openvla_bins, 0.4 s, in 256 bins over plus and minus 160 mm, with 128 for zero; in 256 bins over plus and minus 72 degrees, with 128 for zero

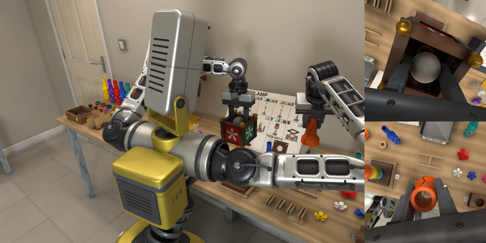R 414 8 878, 21 63 75, 95 4 -30, 30. L 216 0 1051, 10 90 43, -85 -15 51, 43. Base. Camera 770, -10 -90 -43

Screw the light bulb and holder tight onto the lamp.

128 128 128 128 128 128 56 128 128 128 137 210 167 89 128 128 128
